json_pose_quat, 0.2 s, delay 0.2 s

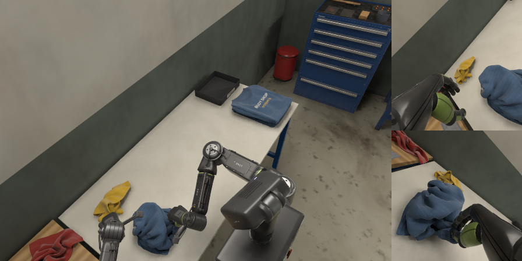R 402 19 92, 14 -1 -99, 99 -8 14, 1, tips 16 43 122, 21 58 125, 4 58 125, -13 54 122, -27 56 109. L 514 212 245, 0 -1 -100, -95 30 0, 41, tips 15 -19 124, 21 -75 125, 4 -75 126, -13 -76 122, -28 -78 110. Base. Camera -52 360 1294, 44 -53 -73, -80 -59 -6
{"right": {"position": [0.402, 0.019, 0.092], "rotation": [0.052, 0.733, 0.677, 0.048], "gripper": 0.001, "thumb": [0.016, 0.043, 0.122], "index": [0.021, 0.058, 0.125], "middle": [0.004, 0.058, 0.125], "ring": [-0.013, 0.054, 0.122], "little": [-0.027, 0.056, 0.109]}, "left": {"position": [0.514, 0.212, 0.245], "rotation": [0.003, 0.590, -0.807, 0.003], "gripper": 0.041, "thumb": [0.015, -0.019, 0.124], "index": [0.021, -0.075, 0.125], "middle": [0.004, -0.075, 0.126], "ring": [-0.013, -0.076, 0.122], "little": [-0.028, -0.078, 0.110]}, "base": [0.000, 0.000, 0.000]}

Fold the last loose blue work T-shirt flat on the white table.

{"right": {"position": [0.413, -0.008, 0.134], "rotation": [0.064, 0.717, 0.692, 0.058], "gripper": 0.000, "thumb": [0.016, 0.051, 0.119], "index": [0.021, 0.052, 0.123], "middle": [0.004, 0.055, 0.124]}, "left": {"position": [0.515, 0.212, 0.244], "rotation": [0.002, 0.590, -0.807, 0.002], "gripper": 0.040, "thumb": [0.015, -0.020, 0.124], "middle": [0.004, -0.074, 0.126]}}
